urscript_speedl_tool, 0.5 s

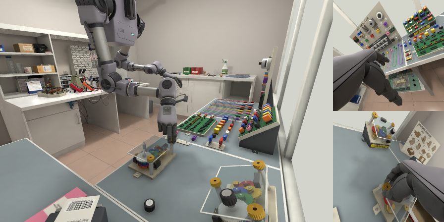R 19 306 559, 0 100 0, -1 0 -100, 18, tips 14 30 124, 22 64 125, 5 62 125, -12 43 56, -28 40 52. L 56 201 1206, 23 97 -5, -95 24 22, 96, tips 15 12 123, 26 -105 124, 5 -106 125, -16 -106 122, -40 -102 103. Base. Camera 391, 0 31 95, 100 1 0

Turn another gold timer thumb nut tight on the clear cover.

speedl(in_tool([-0.001, 0.002, -0.001, -0.01, 0.00, 1.70]), a=5) # right
rq_move(247) # right
set_thumb([0.000, 0.000, 0.000]) # right
set_index([0.000, 0.000, 0.000]) # right
set_middle([0.000, 0.000, 0.000]) # right
set_ring([0.000, 0.000, 0.000]) # right
set_little([0.000, 0.000, 0.000]) # right
speedl(in_tool([0.000, 0.000, 0.000, 0.00, 0.00, 0.00]), a=5) # left
rq_move(0) # left
set_thumb([0.000, 0.000, 0.000]) # left
set_index([0.000, 0.000, 0.000]) # left
set_middle([0.000, 0.000, 0.000]) # left
set_ring([0.000, 0.000, 0.000]) # left
set_little([0.000, 0.000, 0.000]) # left
set_base([0.000, 0.000, 0.000])
